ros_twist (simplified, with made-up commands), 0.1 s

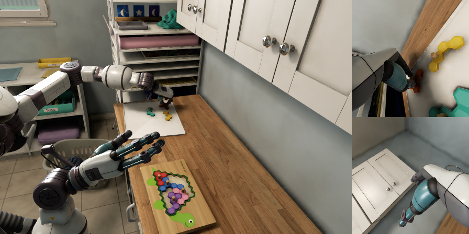R 666 -255 411, 78 60 19, 49 -77 42, 119, tips 21 -14 152, 30 130 154, 6 130 155. L 862 595 37, 6 48 -87, -100 -2 -8, 0, tips 21 -43 153, 24 -74 155, 9 -54 93. Camera 653 -773 803, 17 83 -53, 98 -17 5

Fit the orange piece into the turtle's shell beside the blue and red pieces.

right_twist: {linear: {x: 0.000, y: 0.000, z: 0.000}, angular: {x: 0.00, y: 0.00, z: 0.00}}
right_gripper: {position: 0.119}
right_thumb: {thumb_x: 0.000, thumb_y: 0.000, thumb_z: 0.000}
right_index: {index_x: 0.000, index_y: 0.000, index_z: 0.000}
right_middle: {middle_x: 0.000, middle_y: 0.000, middle_z: 0.000}
left_twist: {linear: {x: 0.000, y: 0.000, z: 0.000}, angular: {x: 0.00, y: 0.00, z: 0.00}}
left_gripper: {position: 0.000}
left_thumb: {thumb_x: 0.009, thumb_y: -0.045, thumb_z: -0.013}
left_index: {index_x: 0.011, index_y: 0.032, index_z: -0.011}
left_middle: {middle_x: 0.000, middle_y: 0.002, middle_z: -0.022}
